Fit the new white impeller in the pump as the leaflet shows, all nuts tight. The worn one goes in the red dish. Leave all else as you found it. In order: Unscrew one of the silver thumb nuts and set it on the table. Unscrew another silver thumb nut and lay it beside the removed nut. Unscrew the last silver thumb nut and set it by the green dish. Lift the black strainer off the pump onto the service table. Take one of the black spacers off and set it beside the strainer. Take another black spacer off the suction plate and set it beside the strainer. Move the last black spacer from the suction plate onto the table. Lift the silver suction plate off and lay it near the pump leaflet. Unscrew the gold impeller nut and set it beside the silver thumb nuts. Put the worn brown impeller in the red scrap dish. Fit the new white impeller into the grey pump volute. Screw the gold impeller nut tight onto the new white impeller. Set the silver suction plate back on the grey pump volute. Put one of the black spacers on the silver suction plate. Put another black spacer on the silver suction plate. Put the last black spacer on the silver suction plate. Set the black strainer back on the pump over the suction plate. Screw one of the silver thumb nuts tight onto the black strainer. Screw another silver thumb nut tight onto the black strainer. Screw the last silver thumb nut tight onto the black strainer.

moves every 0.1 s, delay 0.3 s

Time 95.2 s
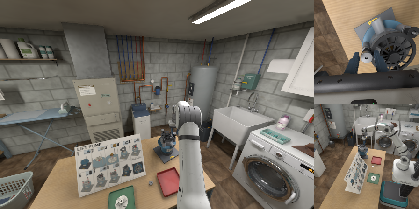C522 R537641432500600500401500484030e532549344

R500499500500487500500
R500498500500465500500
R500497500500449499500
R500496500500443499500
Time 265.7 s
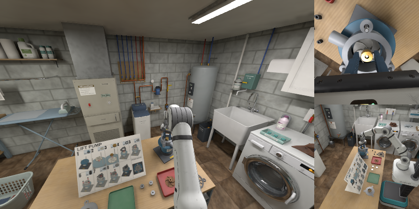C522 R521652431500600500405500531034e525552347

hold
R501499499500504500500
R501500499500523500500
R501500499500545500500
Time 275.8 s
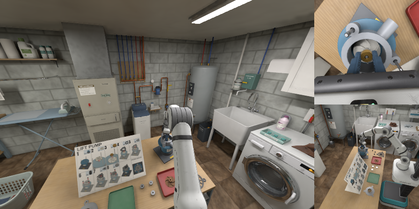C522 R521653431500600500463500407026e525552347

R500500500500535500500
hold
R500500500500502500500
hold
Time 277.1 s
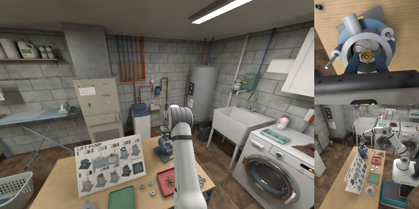C522 R521653431500600500404500473034e525552348

R500500500500438500500
R500500500501439500500
R500500500501439500500
R500499499500439500500
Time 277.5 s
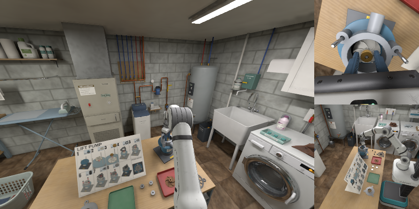C522 R521653431500600500448500415034e525552348

R500499500500439500500
R500500500500439500500
R500500500500439500500
R500500500501439500500
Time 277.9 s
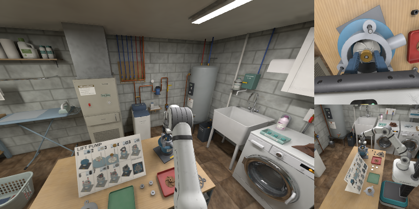C522 R521653431500600500532500405034e525552348

R500500500501439500500
R501500499501439499500
R500500499500439499500
R500499500500439500500
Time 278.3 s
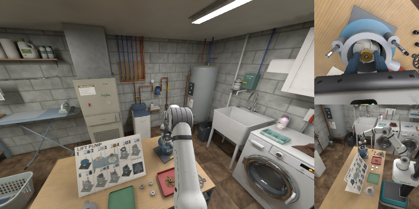C522 R521653431499600500593501464034e525552348

R500499500500439500500
R501500500501439500500
R500500500501438500500
R500500500500443500466
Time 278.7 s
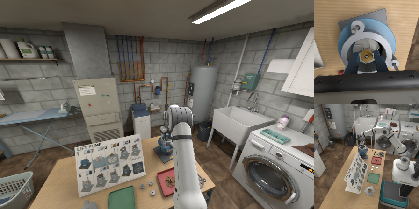C522 R521653431500600500587500549034e525552348

R500500500500463499500
hold
hold
R500499500500504500500
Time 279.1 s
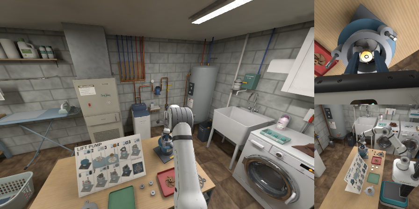C522 R521653431499600500520500598033e525552348

R500499500500523500500
R500499500500544500500
R500500500500555500500
R500500500500557500500
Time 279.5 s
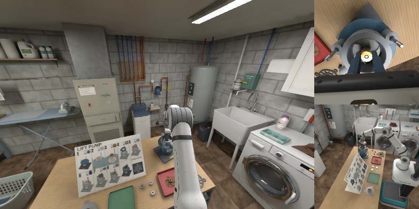C522 R521653431500600500509500600024e525552348

R500500500500557501500
R500500500500557501500
R500500500500557501500
R500499500500557501500
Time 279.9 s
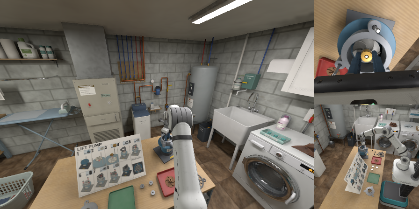C522 R521653431500600500571500570024e525552348

R500499500500557501500
R501499500500558501500
R501499500500558501500
R501499500500558501500
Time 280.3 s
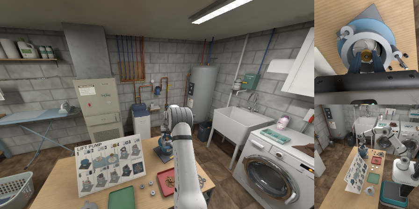C522 R521653431500600500600500496024e525552348

R501499500500559501500
R501500499499559500500
R500500499499559500500
R500500499500555500500
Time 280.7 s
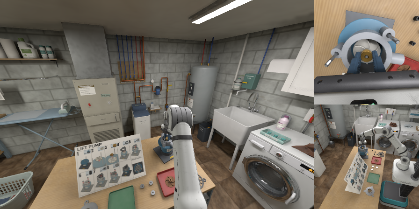C522 R521653431500600500566500425026e525552347

R500500500500536500500
hold
hold
hold
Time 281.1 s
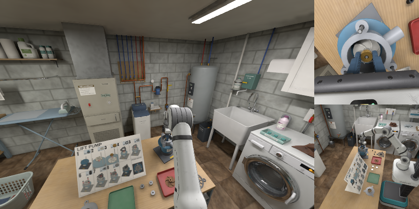C522 R521653431500600500492500400027e525552348

R500500500500501500510
R500500500500501500508
hold
hold
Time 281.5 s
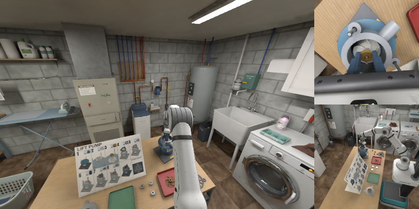C522 R521653431500600500479500402026e525552348

hold
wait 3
R500486499
R500471499
R500459499
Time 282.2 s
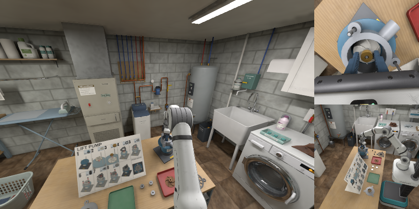C522 R521653431500600500479500402034e525552348

R498458498500499500536
R491468491500495500500
R482482480500490500500
R470493467500483500500
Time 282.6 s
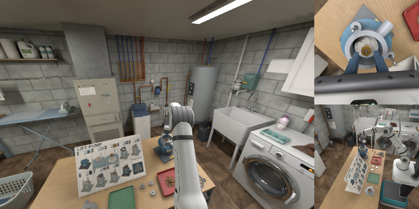C522 R521643431500600500479500402034e525549345

R462498458500478500500
R457500453500475500500
R457502452500475500500
R457506453500475500500
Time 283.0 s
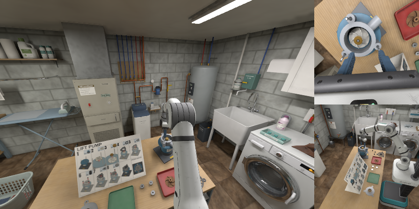C522 R514634423500600500492500400059e522542336

R457511454500475500500
R458516454499475501500
R458520455499475501500
R458520456499475500500
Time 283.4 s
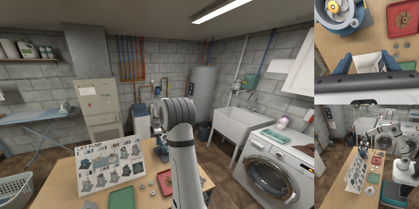C522 R497635404500600501528501404070e516533323

R457520457500475500500
R455518457500475500500
R455517458500475501500
R453516459499475501500
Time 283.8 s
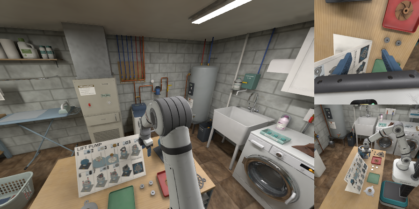C522 R479643384500600500561500421070e509530315

R452516460499475500500
R451514461500475500500
R450513462500475501500
R450512462499476501500
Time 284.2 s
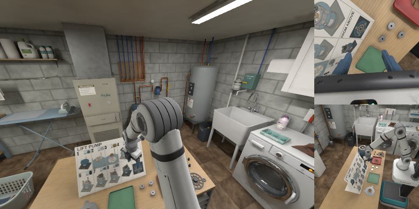C522 R460650367500600500585500448070e501529310

R449512462499476500500
R448512463500475500500
R449512462500475501500
R449512463500475501500
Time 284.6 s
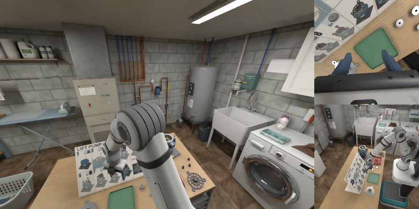C522 R440656350500600500598500481070e490532306

R450513464499475501500
R457521469499475500500
R467528476500477500500
R481530487500481501500
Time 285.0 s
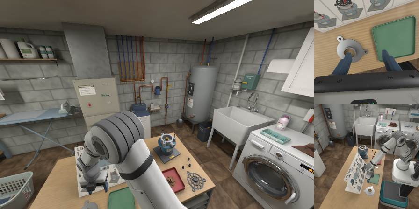C522 R419661334500600501598500517070e477537302

R493526496500487501500
R499516500500493501500
hold
hold
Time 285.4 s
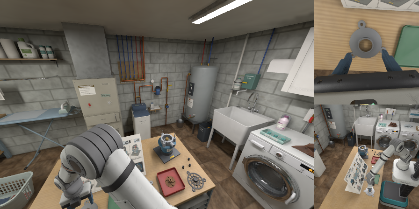C522 R405671324501600500587499549070e465545299

hold
R501508501
R500517500
R500522500
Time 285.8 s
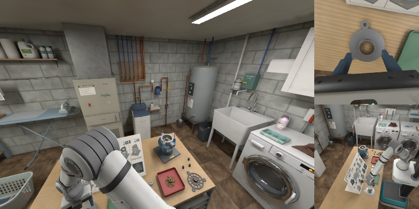C522 R405675323500600500584500554070e463547300

R500522500
R501521500
R500518499
R500510500
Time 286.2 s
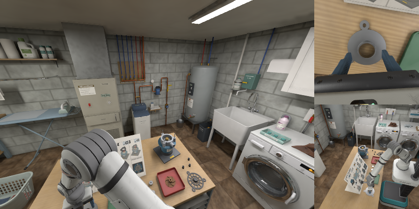C522 R405681323500600500584500554070e460550301

R500503500
hold
R500500499500499500460
R500500500500499500460
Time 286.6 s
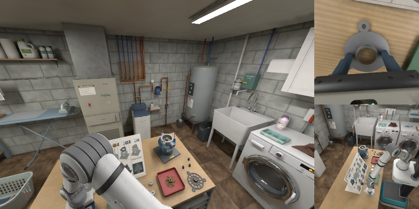C522 R405688323500600500584500554070e456554303

R500500500500500500460
R500500500500501500460
R500500500500500500460
R500500500500500500490
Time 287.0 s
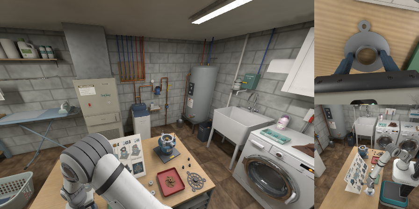C522 R405688323500600500584500555059e456554303

R500500500500500500490
R500500500500500500490
hold
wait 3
R500486500
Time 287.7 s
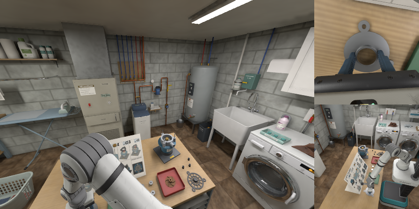C522 R405688323500600500584500554052e456554303

R502472501
R509460505
R519458510
R532465520
R545474528
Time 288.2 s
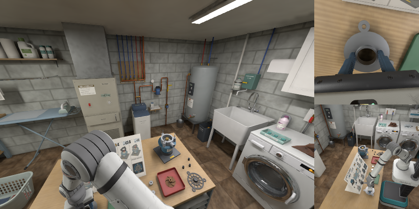C522 R406681324500600500584500554052e459551302

R552480532
R553482532
R553482531
R553482532
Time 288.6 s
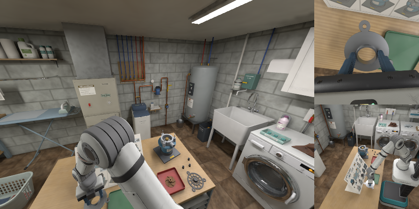C522 R420668333499600500584501554052e472540303

R553482533
R552482533
R551481533
R551480534
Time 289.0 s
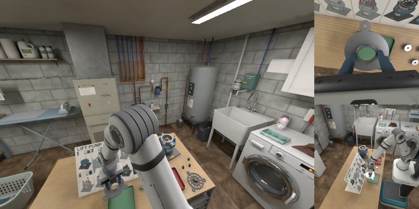C522 R442661346499600500584501554051e487533306

R549478536
R547476537
R544473539
R542471540
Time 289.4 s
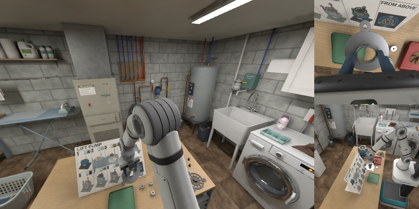C522 R463653360499600500584501554051e501529307

R539468542
R536467543
R534468545
R534472547
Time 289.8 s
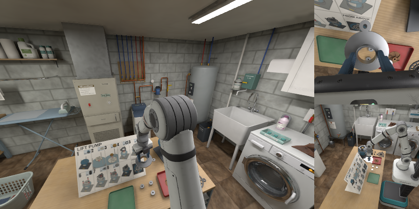C522 R481642376499600500584501554051e510527308

R536479549
R538487550
R538494550
R538497551
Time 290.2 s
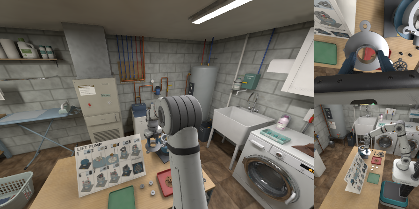C522 R495630395500600500584501554051e516528314

R537499550
R536499547
R529500538
R520499526
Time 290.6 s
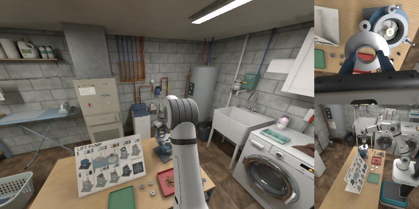C522 R511627417500600499584501554051e520535328

R509499513
R503498504
hold
hold
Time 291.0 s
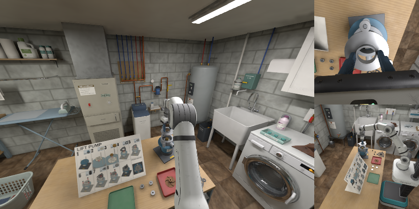C522 R521628431500600500584500554051e525545340

hold
hold
R499499499
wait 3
R500505499500499500500
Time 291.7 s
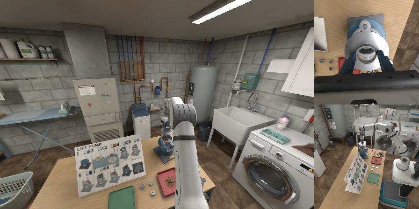C522 R521628431500600500584500554051e525546341

R500511499500498500500
R500515500500498500500
R500514500500498500500
R500512499
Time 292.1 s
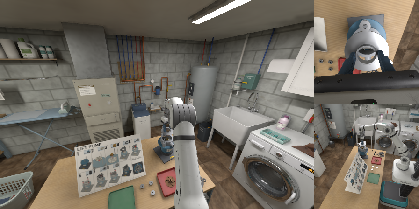C522 R521629431500600500584500555051e525546341

R500510499
R500511499
R500515500
R500517500
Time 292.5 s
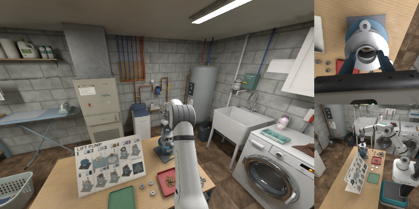C522 R521635431500600500582500557051e525547342

R500517499
R500513499
R500510499
hold
